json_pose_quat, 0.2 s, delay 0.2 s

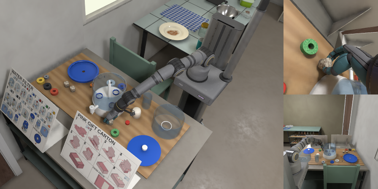R 662 -220 61, -13 -21 -97, 96 -27 -7, 27, tips 13 17 104, 20 57 105, 6 57 105. Base. Camera 1314 358 1317, -57 -34 -75, -62 78 11
{"arm": {"position": [0.662, -0.220, 0.061], "rotation": [0.046, 0.789, 0.601, -0.118], "gripper": 0.027, "thumb": [0.013, 0.017, 0.104], "index": [0.020, 0.057, 0.105], "middle": [0.006, 0.057, 0.105]}, "base": [0.000, 0.000, 0.000]}

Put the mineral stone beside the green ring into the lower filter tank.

{"arm": {"position": [0.649, -0.229, 0.166], "rotation": [0.040, 0.820, 0.559, -0.119], "gripper": 0.012, "thumb": [0.013, 0.033, 0.101], "index": [0.019, 0.048, 0.103], "middle": [0.005, 0.051, 0.103]}}
